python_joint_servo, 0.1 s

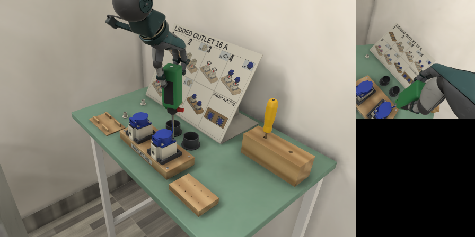R joints 67 34 121 -13 4, 282 -473 272, 5 0 -100, 34 -94 2, 36, tips 5 20 123, 23 68 125, 7 73 126. Torso joints 838. Base. Camera -371 -174 608, 75 -38 -54, -44 -90 1
arm.servo_j([1.165, 0.590, 2.117, -0.232, 0.074])
arm.gripper.move(0.036)
arm.move_thumb(0.005, 0.020, 0.123)
arm.move_index(0.023, 0.068, 0.125)
arm.move_middle(0.007, 0.073, 0.126)
torso.move(0.838)
base.move(0.000, 0.000, 0.000)

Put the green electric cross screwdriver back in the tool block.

arm.servo_j([1.166, 0.590, 2.118, -0.233, 0.075])
arm.gripper.move(0.021)
arm.move_thumb(0.022, 0.033, 0.122)
arm.move_index(0.022, 0.065, 0.124)
arm.move_middle(0.005, 0.063, 0.123)
